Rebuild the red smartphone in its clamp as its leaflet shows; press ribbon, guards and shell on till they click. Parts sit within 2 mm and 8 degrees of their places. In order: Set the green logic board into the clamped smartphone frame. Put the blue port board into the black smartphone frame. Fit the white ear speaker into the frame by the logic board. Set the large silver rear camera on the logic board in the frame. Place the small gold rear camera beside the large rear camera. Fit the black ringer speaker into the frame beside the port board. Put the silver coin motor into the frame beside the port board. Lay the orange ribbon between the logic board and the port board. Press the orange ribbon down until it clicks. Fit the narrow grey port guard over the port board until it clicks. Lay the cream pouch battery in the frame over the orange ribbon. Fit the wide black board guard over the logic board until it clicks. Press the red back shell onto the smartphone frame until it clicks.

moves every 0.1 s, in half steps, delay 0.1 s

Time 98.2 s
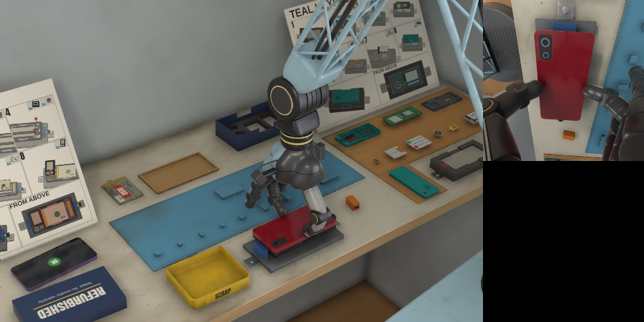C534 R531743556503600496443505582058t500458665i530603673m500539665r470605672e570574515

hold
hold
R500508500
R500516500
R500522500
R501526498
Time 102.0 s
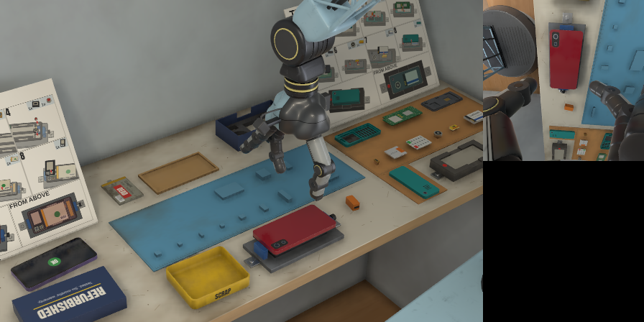C534 R531715556503600496442505582082t500446676i530623658m500552678r470624657e587564500

hold
hold
hold
hold
hold
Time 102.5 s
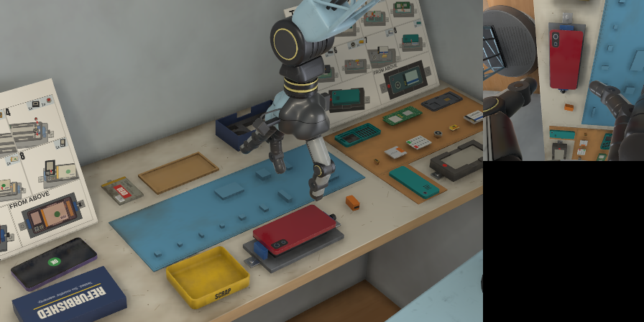C534 R531716556503600496442505582082t500446676i530623658m500552678r470624657e587565500

hold
hold
hold
hold
hold
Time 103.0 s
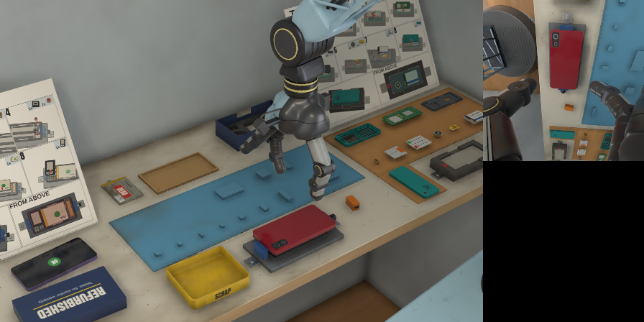C534 R531716556503600496442505582082t500446676i530623658m500552678r470624657e587565500

done
